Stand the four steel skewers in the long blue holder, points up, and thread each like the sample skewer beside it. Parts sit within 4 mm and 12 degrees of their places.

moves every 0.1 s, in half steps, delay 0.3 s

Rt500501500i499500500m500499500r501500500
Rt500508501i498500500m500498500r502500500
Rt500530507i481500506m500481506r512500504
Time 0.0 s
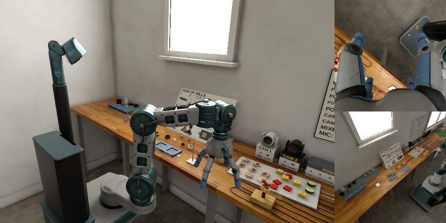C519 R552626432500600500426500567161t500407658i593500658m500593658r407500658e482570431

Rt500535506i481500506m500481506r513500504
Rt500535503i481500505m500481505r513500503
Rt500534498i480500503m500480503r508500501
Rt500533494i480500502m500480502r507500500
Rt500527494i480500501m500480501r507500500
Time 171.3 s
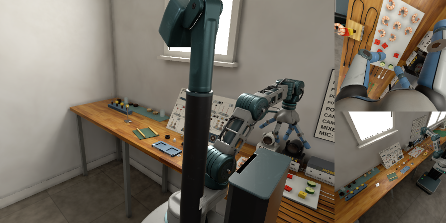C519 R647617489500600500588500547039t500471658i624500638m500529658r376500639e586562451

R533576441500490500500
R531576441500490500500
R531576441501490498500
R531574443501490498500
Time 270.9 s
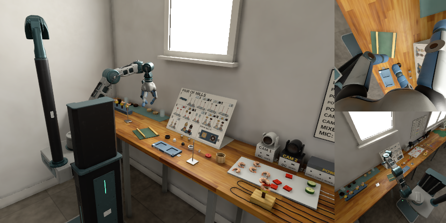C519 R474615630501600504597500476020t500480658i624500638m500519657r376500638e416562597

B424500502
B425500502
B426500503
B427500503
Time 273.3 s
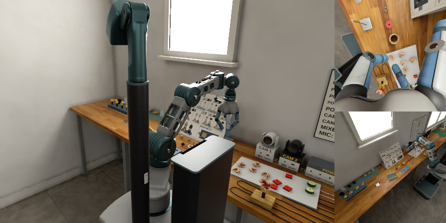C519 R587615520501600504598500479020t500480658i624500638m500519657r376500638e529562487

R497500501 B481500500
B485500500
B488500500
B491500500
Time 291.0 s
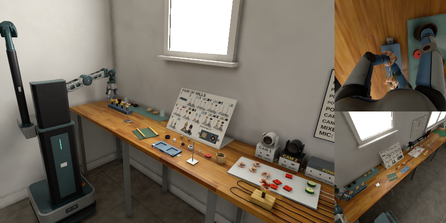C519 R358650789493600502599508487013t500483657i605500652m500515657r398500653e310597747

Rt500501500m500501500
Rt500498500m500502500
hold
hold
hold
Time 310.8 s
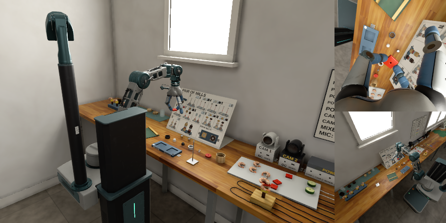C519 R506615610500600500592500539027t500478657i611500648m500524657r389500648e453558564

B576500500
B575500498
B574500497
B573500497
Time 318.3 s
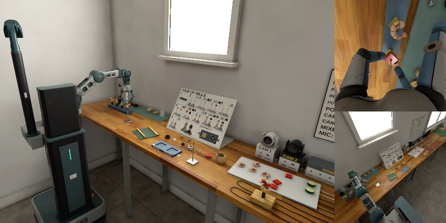C519 R408641739500600500599500513042t500470657i623500639m500531657r376500639e355576690

R516470394499526502500
R517472392497526501500
R517472392497526501500
R515472393500526500500
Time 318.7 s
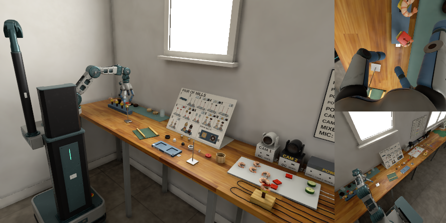C519 R410635720500600501600500497042t500470657i624500639m500531657r376500638e352564677

R516472394500526500500
R516472394497526501500
R516472396497526501500e498484447
R517472398500526500500
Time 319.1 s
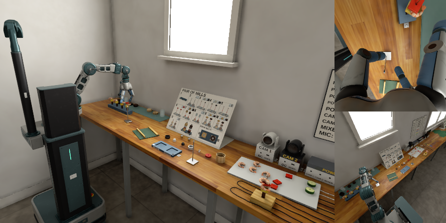C519 R414629698501600501598500478042t500470657i624500639m500531657r376500638e349558665

R516474402500524500500
R512478414499522502500
R509482432497518501500
R509484444498514499500
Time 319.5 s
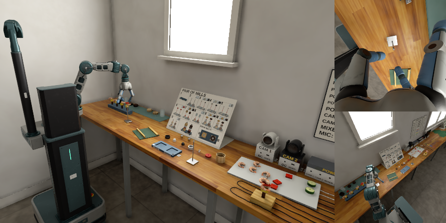C519 R418623674501600501591500459042t500470657i624500639m500531657r376500638e348554654

R506490462500508500500
R504494474500506500500
R502496486
hold
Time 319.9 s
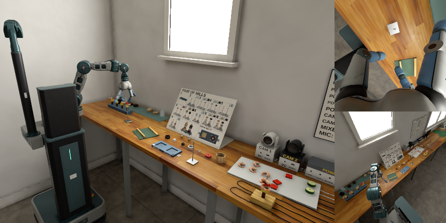C519 R419620664500600500587500451042t500470657i624500639m500531657r376500638e348554649

R500500500
hold
hold
hold
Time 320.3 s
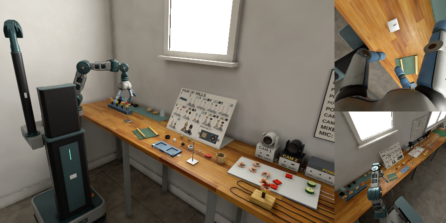C519 R419620662500600500586500450042t500470657i624500639m500531657r376500638e348554648

B495500500
B487500502
B479500503
B471500505
B464500506
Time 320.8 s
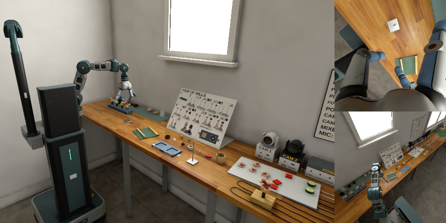C519 R421620661501600500587499450042t500470657i624500639m500531657r376500638e350554647

B457500507
B450500508
B445499509
B440499510
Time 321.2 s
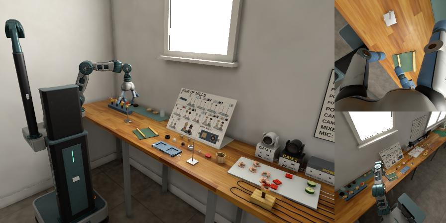C519 R429620654500600500587500451042t500470657i624500639m500531657r376500638e360554637

B436499509
B433499508
B431499510
B429499510
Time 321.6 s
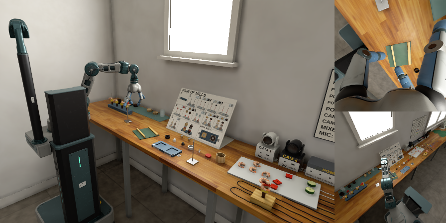C519 R445620640501600500589499454042t500470657i624500639m500531657r376500638e377554620

B429499510
B430499510
B431499510
B433500509
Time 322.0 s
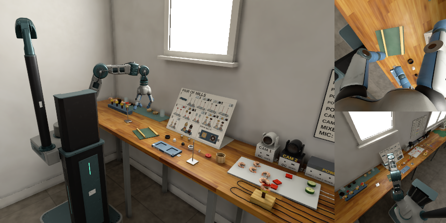C519 R466620623500600500590500456042t500470657i624500639m500531657r376500638e399554601

B437500508
B442500509
B447499510
B452500508
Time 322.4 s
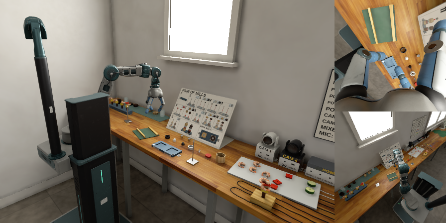C519 R487620607500600500591500459042t500470657i624500639m500531657r376500638e420554584

B459500505
B466500504
B473500505
B481500504
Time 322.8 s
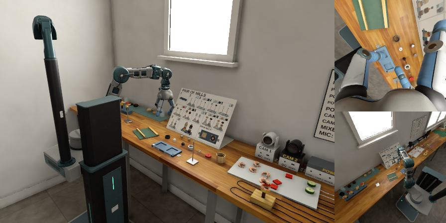C519 R504620594500600500592500461042t500470657i624500639m500531657r376500638e435554572

B489500502
B495500500
B494500499
B488500498
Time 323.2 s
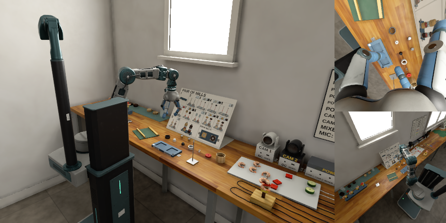C519 R511620590500600500593500462042t500470657i624500639m500531657r376500638e442554567

B479500497
B471500496
B464500495
B457500494
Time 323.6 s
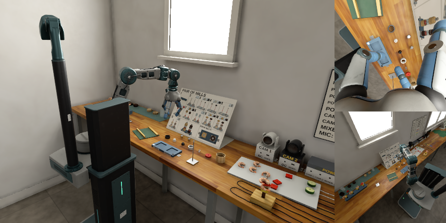C519 R513620588501600500592500462042t500470657i624500639m500531657r376500638e446554563

B450500493
B445500493
B440500492
B436501492
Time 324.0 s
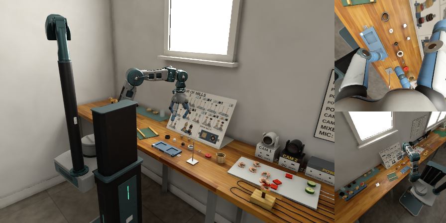C519 R528620576501600500592499461042t500470657i624500639m500531657r376500638e461554551

B433501491
B431501492
B429500493
B429500492
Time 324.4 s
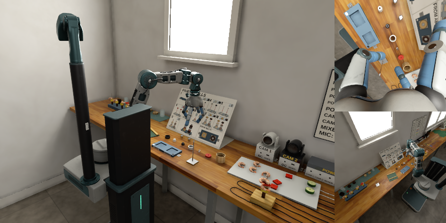C519 R550620556500600500591500458042t500470657i624500639m500531657r376500638e484554532

B429501491
B430501490
B433501493
B436500493
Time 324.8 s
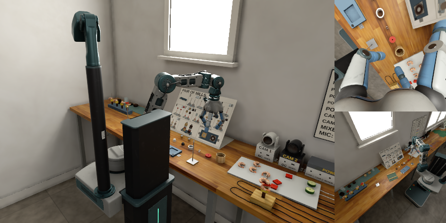C519 R575620533500600500590500456042t500470657i624500639m500531657r376500638e508554511

B440500493
B445500493
B451500493
B457500494
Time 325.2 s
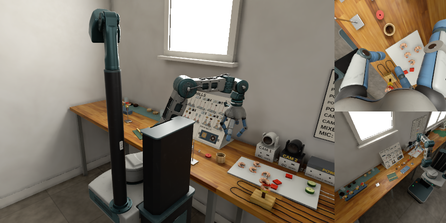C519 R600620508500600500589500454042t500470657i624500639m500531657r376500638e530554491

B463500495
B470500496
B478500497
B486500498
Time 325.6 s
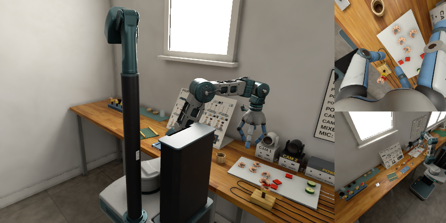C519 R615620493500600500588500452042t500470657i624500639m500531657r376500638e544554477

hold
hold
hold
hold
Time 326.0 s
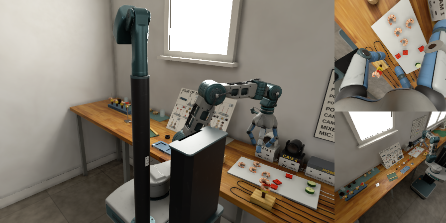C519 R620620487500600500588500452042t500470657i624500639m500531657r376500638e550554472

hold
R509516497500508500500 B500500500
R523534495500516500500
R538556491500526500500
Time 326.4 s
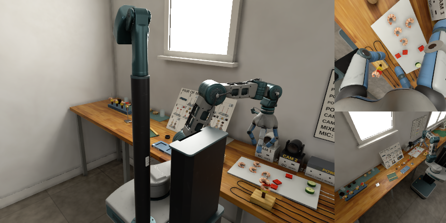C519 R620620487500600500588500452042t500470657i624500639m500531657r376500638e549554472

R545568489500534500500
R550576488500538500500
R552578487500540500500
R552578487501540498500
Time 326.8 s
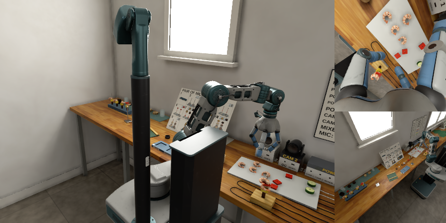C519 R627630486500600500578500437042t500470657i624500639m500531657r376500638e556557473

R550578486501538498500
R548572488501536498500
R543564490501532498500
R536552492501526498500
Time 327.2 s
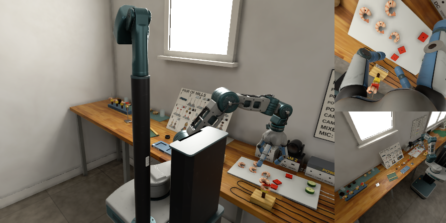C519 R637646483499600500557500418042t500470657i624500638m500531657r376500638e568565473

R527540494501520498500
R518528495501514498500
R513518498501508498500
hold
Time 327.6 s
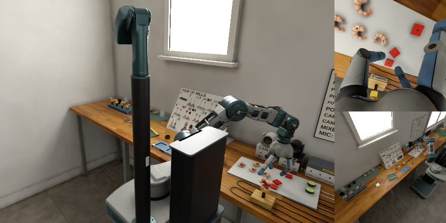C519 R645658481499600500540501408042t500470657i624500638m500531657r376500638e577573472

hold
hold
hold
hold
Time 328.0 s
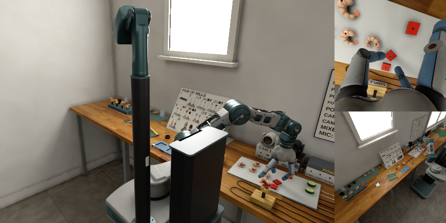C519 R647660481500600500536501407042t500470657i624500638m500531657r376500638e578575472

R500518500
R498534499498502499500
R498542499
R498536499
R501528498
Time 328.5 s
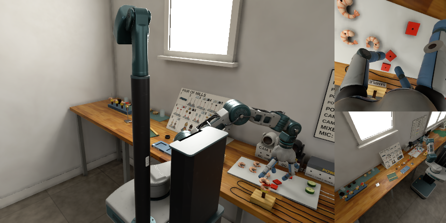C519 R647662481500600500536500407042t500470657i624500638m500531657r376500638e579576472

R501518498
R500508500
hold
hold
